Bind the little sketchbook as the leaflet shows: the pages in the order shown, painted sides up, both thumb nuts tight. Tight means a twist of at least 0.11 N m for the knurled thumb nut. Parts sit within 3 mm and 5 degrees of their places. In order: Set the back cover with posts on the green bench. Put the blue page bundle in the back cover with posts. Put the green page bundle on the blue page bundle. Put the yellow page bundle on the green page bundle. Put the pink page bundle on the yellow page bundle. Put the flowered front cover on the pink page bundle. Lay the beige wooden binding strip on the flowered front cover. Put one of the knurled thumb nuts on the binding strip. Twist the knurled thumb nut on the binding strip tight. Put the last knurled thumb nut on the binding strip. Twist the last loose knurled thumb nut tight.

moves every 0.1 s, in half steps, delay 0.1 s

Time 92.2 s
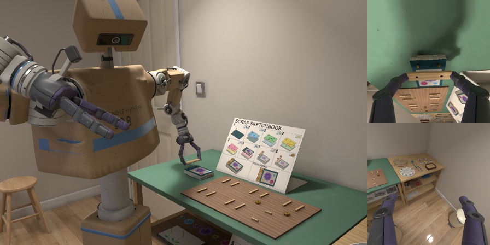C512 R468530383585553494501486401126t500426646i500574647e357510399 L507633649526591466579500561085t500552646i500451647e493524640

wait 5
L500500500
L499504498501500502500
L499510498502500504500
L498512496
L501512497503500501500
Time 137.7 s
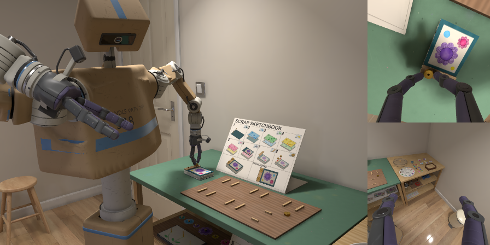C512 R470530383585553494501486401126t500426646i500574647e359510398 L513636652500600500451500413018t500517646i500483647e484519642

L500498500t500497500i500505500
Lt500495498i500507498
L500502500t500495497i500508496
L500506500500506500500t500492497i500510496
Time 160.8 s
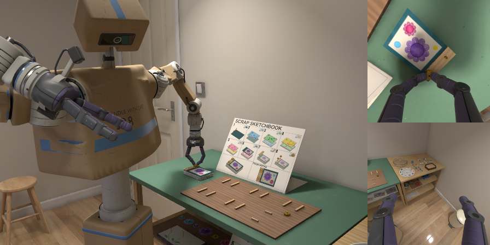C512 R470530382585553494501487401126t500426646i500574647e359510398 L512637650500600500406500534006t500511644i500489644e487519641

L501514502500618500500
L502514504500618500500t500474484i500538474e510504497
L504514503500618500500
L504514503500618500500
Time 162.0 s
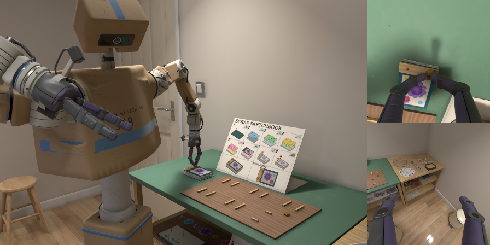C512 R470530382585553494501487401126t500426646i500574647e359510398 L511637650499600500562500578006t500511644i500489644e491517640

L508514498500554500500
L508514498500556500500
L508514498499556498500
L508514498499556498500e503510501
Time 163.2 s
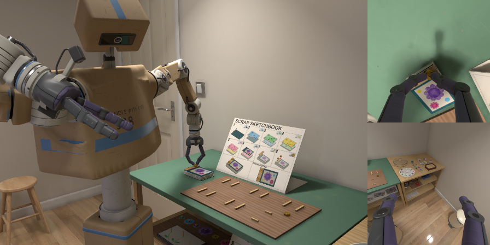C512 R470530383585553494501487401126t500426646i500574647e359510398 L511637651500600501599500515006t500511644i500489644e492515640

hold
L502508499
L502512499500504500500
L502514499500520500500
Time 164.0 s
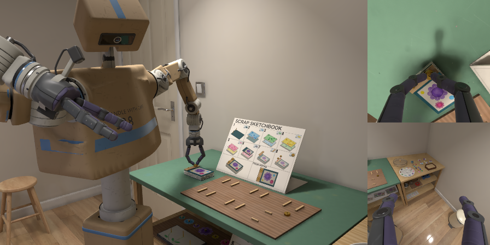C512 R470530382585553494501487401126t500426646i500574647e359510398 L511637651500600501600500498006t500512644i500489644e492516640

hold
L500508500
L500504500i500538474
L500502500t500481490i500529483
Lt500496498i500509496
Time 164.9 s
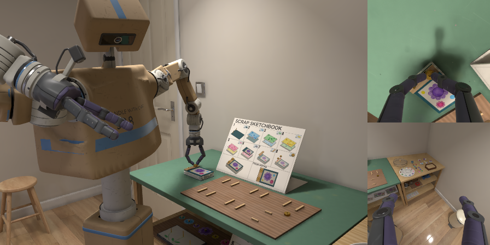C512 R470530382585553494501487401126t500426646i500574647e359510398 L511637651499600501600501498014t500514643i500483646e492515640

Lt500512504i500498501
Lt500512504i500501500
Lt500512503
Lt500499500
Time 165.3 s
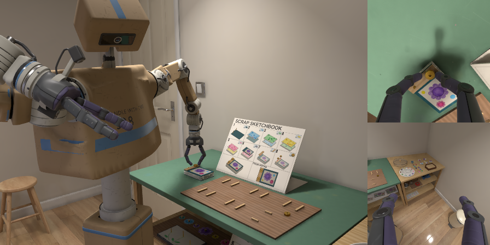C512 R470530383585553494501487401126t500426646i500574647e359510398 L511638651500600501600500497030t500525647i500479647e492516640

Lt500495499
Lt500494499
L499496498
L501492497
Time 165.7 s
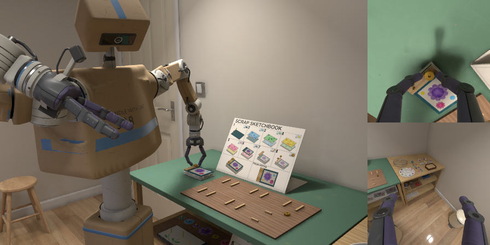C512 R470530383585553494501486401126t500426646i500574647e359510398 L512638651499600501600501497026t500522647i500479647e492516640

L502486495500498500500
L508478485500488500500
L516472470500474500500
L527472449500458500500
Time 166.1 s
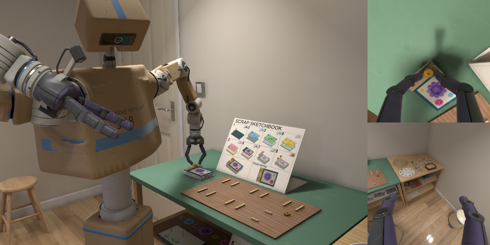C512 R470530383585553494501486401126t500426646i500574647e359510398 L513635649500600501600500503025t500521647i500479647e491513640

L537478433500448500500
L545488418500442500500
L549496409500440500500t500501500i500499500
L551498408500440500500
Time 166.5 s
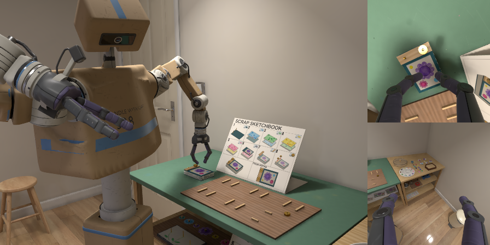C512 R470530383585553494501486401126t500426646i500574647e359510398 L521631634500600501592500540025t500521647i500479647e493515639

L552500406500440500500
L549500409500440500500
L549500409500440500500
L550500407500440500500
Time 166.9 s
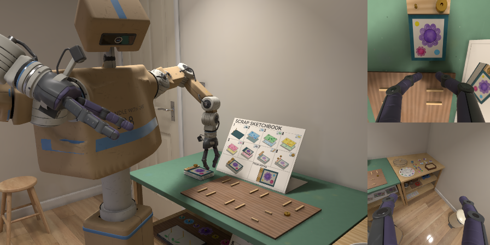C512 R470530383585553494501486401126t500426646i500574647e359510398 L531632618500600501570500571027t500522647i500479647e499523638

L551500408500440500500t500501500i500499500
L553500408500438500500
L550500407500438500500
L549500409500440500500e562546441
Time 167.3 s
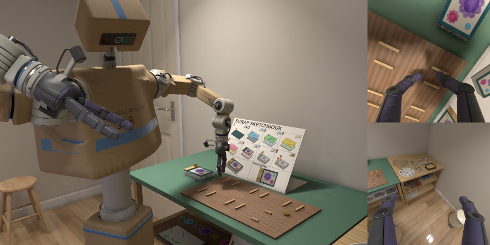C512 R470530382585553494501486401126t500426646i500574647e359510398 L542632598500600500533500594028t500523647i500478647e510536631

L550500407500440500500i500499500e566538430
L550498407502440499500t500501499e567524423
L547498408502440499500e565508419
L549498409502440499500e563498414
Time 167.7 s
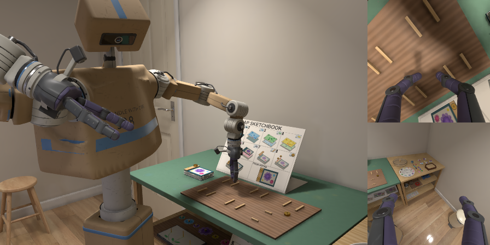C512 R470530382585553494501487401126t500426646i500574647e358510398 L554632576499600500485500599030t500523646i500477647e527544613

L551500408500440500500e557494408
L549500409499440498500e551490404
L548498412501440497500e543486401
L545496418501438497500e533492404
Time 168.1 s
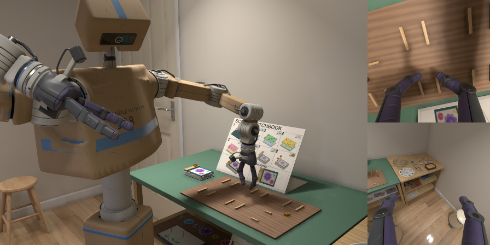C512 R470530382585553494501487401126t500426646i500574647e358510398 L563633560499600500450499586030t500524646i500477647e535543599

L538496432499442498500t500501500i500499499
L526498452499454498500
L516500470499466498500i500499500
L507498488499480498500
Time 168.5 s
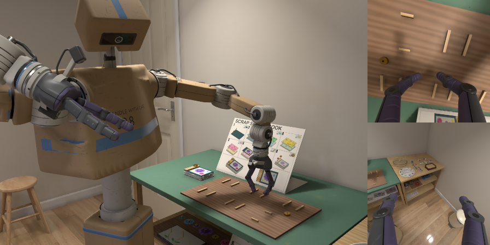C512 R470530382585553494501487401126t500426646i500574647e358510398 L572633544499600500418499557032t500525646i500476646e541543580

L501498497
hold
hold
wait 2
L498498505
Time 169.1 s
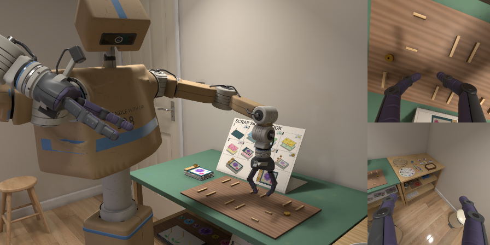C512 R470530382585553494501487401126t500426646i500574647e358510398 L573633543500600500415500552032t500525646i500476647e541543579

hold
hold
hold
B503499500
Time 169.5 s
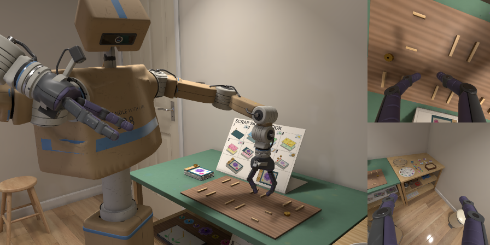C512 R470530382585553494501487401126t500426646i500574647e358510398 L573633543500600500415500552032t500525646i500476647e541543579

B510495500
B521490499
B530485499
B536483499
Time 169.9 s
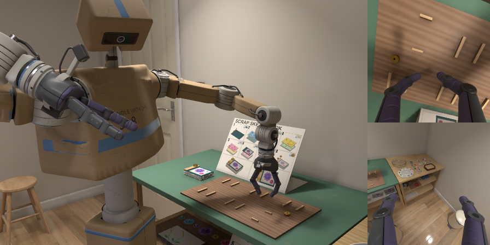C512 R474529378585553494501486401126t500426646i500574647e362510394 L577633539500600499415500552032t500525646i500476647e544543575

B539481499
B537482499
B531485500
B522490500
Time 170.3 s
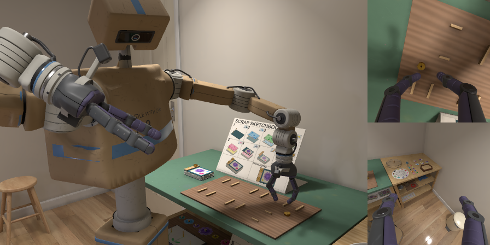C512 R486530363584553494501487401126t500426646i500574647e372510382 L589633524499600500415500553032t500525646i500476647e555543562

L496496506500500500500 B511495500
L496498506
hold
hold
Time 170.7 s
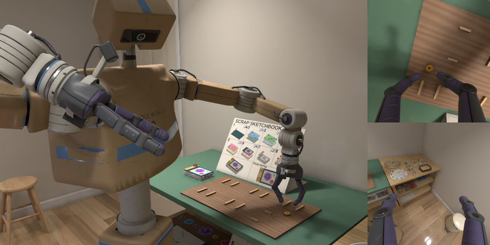C512 R488530361585553494501486401126t500426646i500574647e376510378 L592633522499600500415500553032t500525646i500476647e559543558

hold
hold
hold
hold
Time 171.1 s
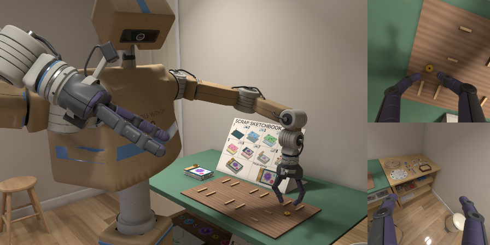C512 R488530360585553494501487401126t500426646i500574647e376510377 L592633521499600500415499553032t500525646i500476647e559543557

hold
hold
hold
hold
hold
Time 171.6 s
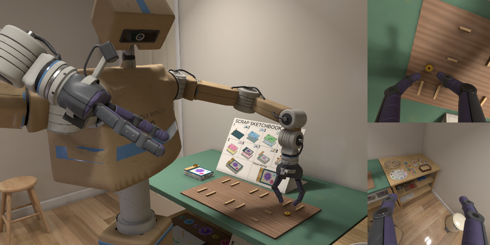C512 R488530361585553494501487401126t500426646i500574647e376510377 L592633521499600500415499553032t500525646i500476647e559543557

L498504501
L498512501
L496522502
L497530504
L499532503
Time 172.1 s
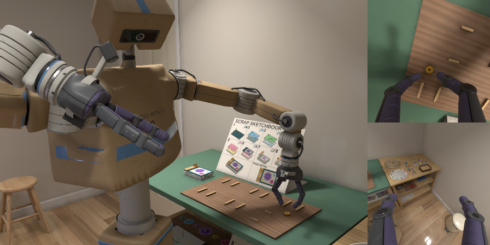C512 R488530361585553494501487401126t500426646i500574647e376510377 L592636521499600500415499553032t500525646i500476647e559544556

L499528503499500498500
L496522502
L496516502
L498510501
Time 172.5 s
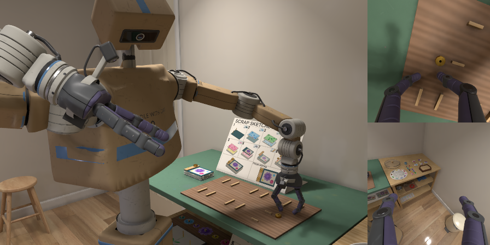C512 R488530361585553494501487401126t500426646i500574647e376510377 L591643521500600500415500553032t500525646i500476647e558548555

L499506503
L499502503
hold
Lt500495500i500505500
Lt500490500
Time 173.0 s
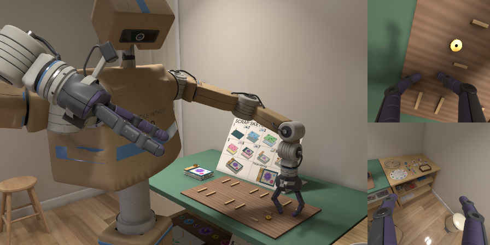C512 R488530361585553494501487401126t500426646i500574647e376510377 L592644521500600500415500553032t500525646i500476646e558549554

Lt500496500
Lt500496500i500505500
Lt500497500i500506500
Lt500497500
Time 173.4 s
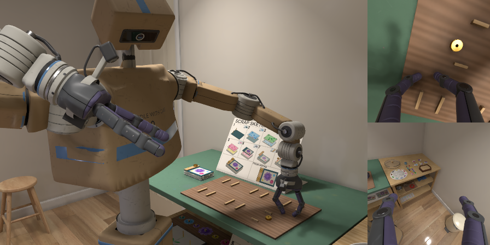C512 R488530361585553494501487401126t500426646i500574647e376510377 L592644521500600500415501553024t500518646i500478647e558549554

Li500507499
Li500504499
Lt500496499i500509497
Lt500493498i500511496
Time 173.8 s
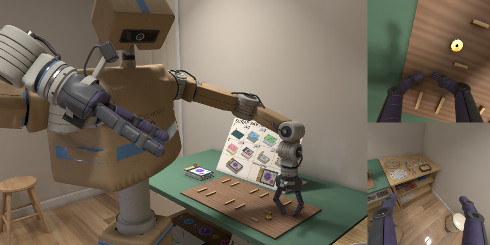C512 R488530361585553494501487401126t500426646i500574647e376510377 L592644521500600500415501553018t500515646i500481647e558549554

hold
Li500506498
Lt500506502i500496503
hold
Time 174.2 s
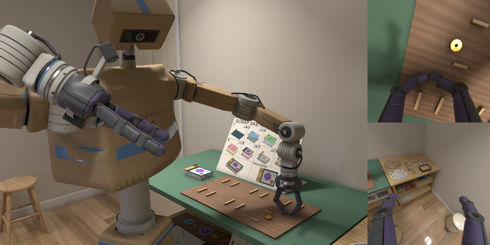C512 R488530361585553494501487401126t500426646i500574647e376510377 L591644521500600500415500553001t500509644i500492643e558549554

hold
L499492503t500504501
L496486502t500504501i500497501
L494480501500498500500t500502500
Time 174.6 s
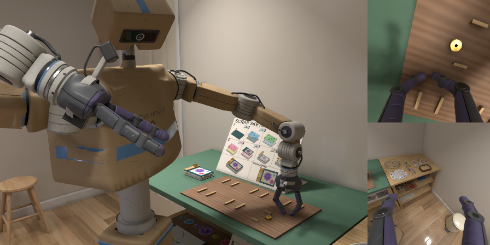C512 R488530361585553494501487401126t500426646i500574647e376510377 L592643521500600500415500553012t500515646i500487646e558548555

L488476499t500502500i500497500
L478476495500496500500t500501500
L470480492500492500500t500503500i500496500
L462486490500490500500
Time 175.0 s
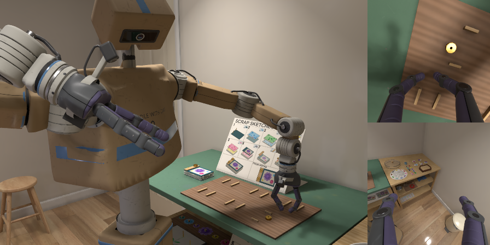C512 R488530361585553494501487401126t500426646i500574647e376510377 L589640521500600500414500551017t500517646i500484647e558547557

L455492489500488500500t500504500i500495500e501494511
L452494488500488500500e502490508
L452494488498488501500t500504500i500496500e503492505
L457494490499490503500e501496502
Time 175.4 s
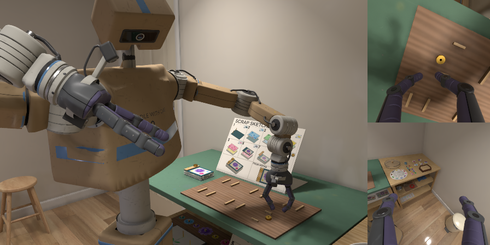C512 R488530361585553494501487401126t500426646i500574647e376510377 L581638518501600500410501544026t500521646i500479647e558546560

L465494492501490502500i500498500e500498500
L472496493t500501500e501496497
L482498495500496500500
hold
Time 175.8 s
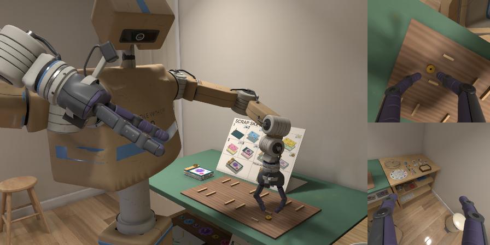C512 R488530361585553494501487401126t500426646i500574647e376510377 L573637515500600500407500538031t500524646i500477647e558545561

L496498502
hold
hold
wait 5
L499504503
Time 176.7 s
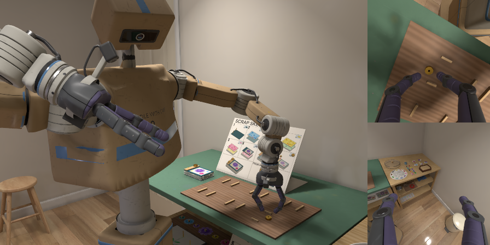C512 R488530361585553494501487401126t500426646i500574647e376510377 L572637515500600500407500537031t500524646i500476647e558545561

L499510503
L499518503
L499522503
L499522503
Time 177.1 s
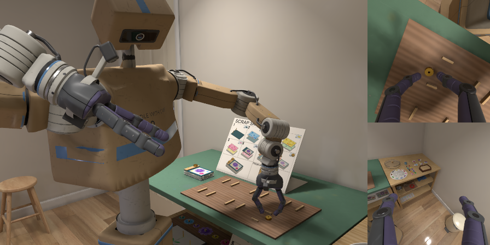C512 R488530361585553494501487401126t500426646i500574647e376510377 L572641515500600501407500537031t500524646i500476647e558547560

L498518501498500501500
L498512501
L498504501
hold
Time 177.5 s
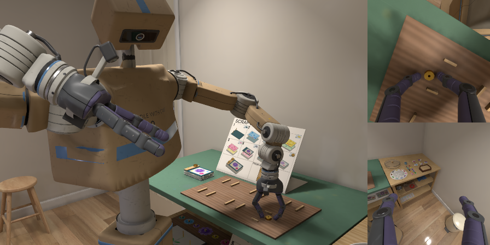C512 R488530361585553494501487401126t500426646i500574647e376510377 L572644515500600500407500537031t500524646i500476647e557549559

L499500503
hold
Lt500495500i500505500
hold
Lt500495500
Lt500495500i500506500
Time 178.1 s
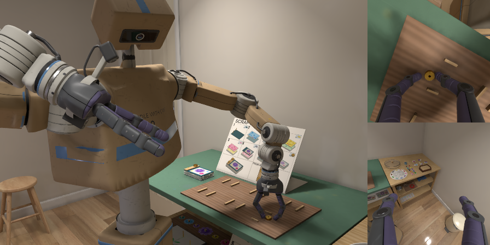C512 R488530361585553494501487401126t500426646i500574647e376510377 L573644515500600500407500537026t500520646i500478647e557549560

Lt500495500i500506500
Li500506500
Lt500498499i500505498
Lt500495497i500510496
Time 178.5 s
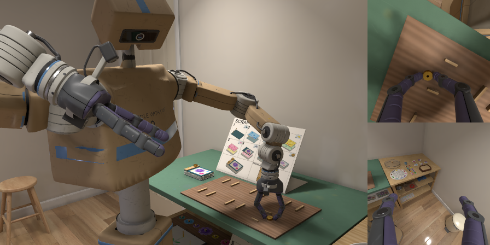C512 R488530361585553494501487401126t500426646i500574647e376510377 L573644515500600500407500537019t500516646i500480647e557549560

Lt500494497i500512495
Li500510497
Lt500494498
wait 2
L497494504
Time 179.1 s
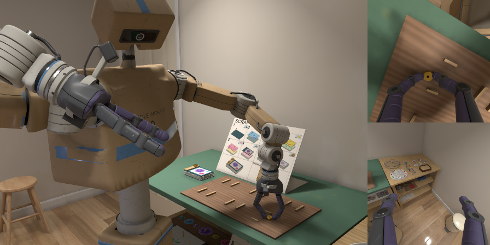C512 R488530361585553494501487401126t500426646i500574647e376510377 L572644515500600500407500537017t500515645i500482646e557549560

L496490506
L493482512500494500500
L487478524500488500500
L476478543500480500500
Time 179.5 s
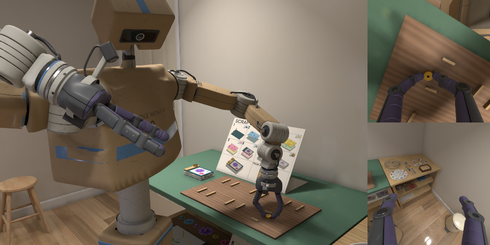C512 R488530361585553494501487401126t500426646i500574647e376510377 L571642517500600500406500535017t500516645i500482646e557548563

L467482560500476500500
L458488574500472500500
L453494583500472500500
L452496588500472500500
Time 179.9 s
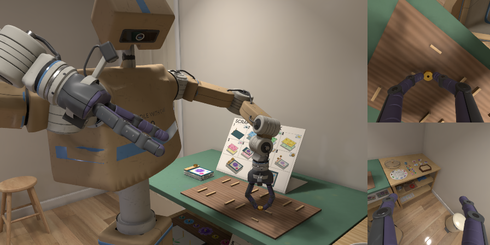C512 R488530361585553494501487401126t500426646i500574647e376510377 L565639527500600500402500520017t500516645i500482646e554547574

L452498588500472500500
L450498589499472503500
L448498590499472503500
L450498589500474500500
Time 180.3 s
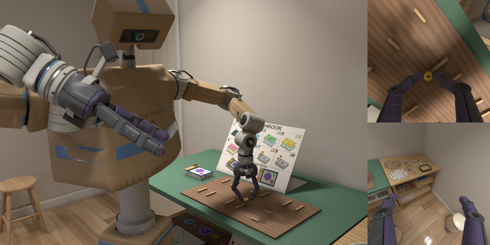C512 R488530361585553494501487401126t500426646i500574647e377510377 L554639548500600500400500497017t500516645i500482646e542543596

L450498589500474500500
L449496587501472502500
R498498501 L452496583500472500500
L451498586500472500500
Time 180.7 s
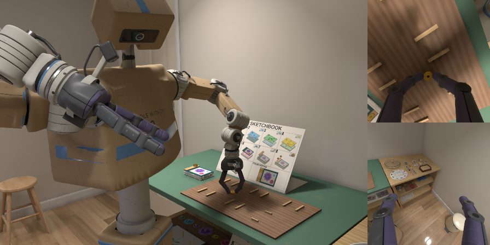C512 R488530361585553494501487401126t500426646i500574647e377510377 L544639566500600500403500478017t500516646i500482646e529536609

L450498589498472501500
L450496589498472501500
L450494589500472500500
L451494586500472500500e437454526
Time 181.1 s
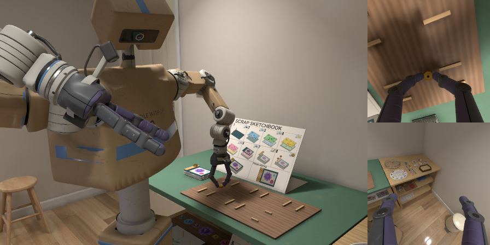C512 R488530361585553494501487401126t500426646i500574647e377510377 L534639584500600500409500458017t500516646i500482646e516525617

L453490581500474500500e438458519
L455482577499474498500e440456514
L456476575500474500500e446452508
L461474566500472500500
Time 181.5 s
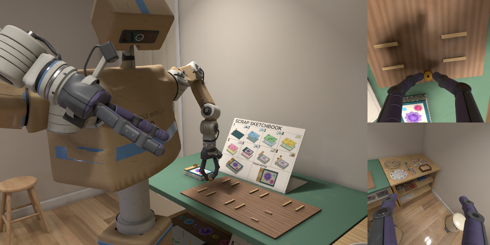C512 R488530361585553494501487401126t500426646i500574647e377510377 L525637599500600500418500443017t500516646i500482646e506518620

L464476559500472500500
L469484555500472500500
L469492555500472500500
L472496552500472500500
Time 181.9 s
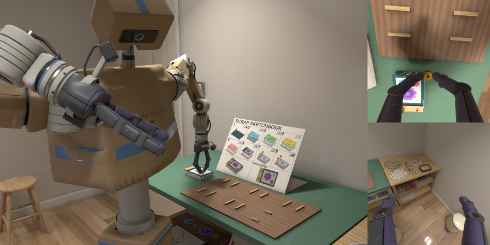C512 R488530361585553494501487401126t500426646i500574647e377510377 L517633612500600500431500428017t500516646i500482646e498511620

L472496552500472500500
L471496550500474500500
L471496550502474499500
L473496551502472499500
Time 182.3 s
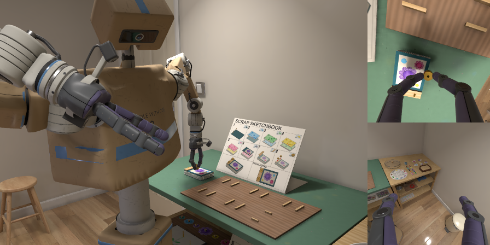C512 R488530361585553494501486401126t500426646i500574647e377510377 L510632625500600500449500414017t500516646i500482646e493509620

L472498552500472500500
L472498552500472500500
L473498549502474499500
L474496544502472499500
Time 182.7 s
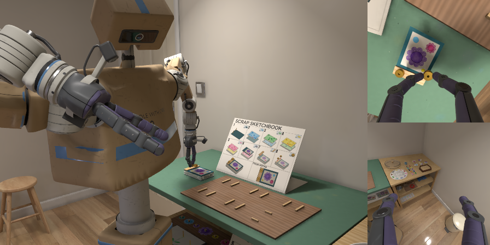C512 R488530361585553494501487401126t500426646i500574647e377510377 L505632635500600500467500406017t500516646i500482646e490509621

L478496537501472502500e477510502
L484496528501478502500e477512502
L491498518500484500500e480508501
Le489506501
